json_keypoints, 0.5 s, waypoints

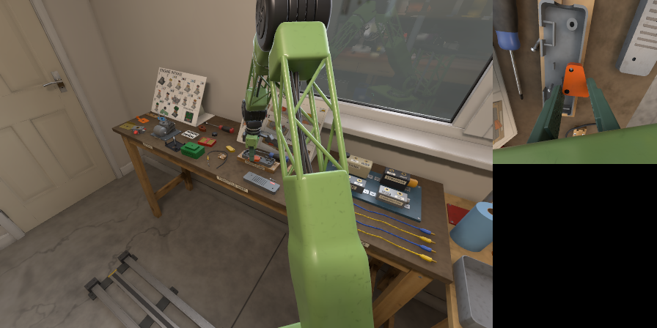R 832 -24 42, 0 0 -100, -92 39 0, 36. Head -12 38. Camera 24 177 652, 77 -16 -61, -21 -98 0
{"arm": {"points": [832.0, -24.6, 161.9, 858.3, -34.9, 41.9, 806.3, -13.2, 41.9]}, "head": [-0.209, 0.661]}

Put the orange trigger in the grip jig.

{"arm": {"points": [832.1, -24.5, 154.8, 854.8, -33.4, 34.8, 809.8, -14.6, 34.8]}, "head": [-0.211, 0.661]}
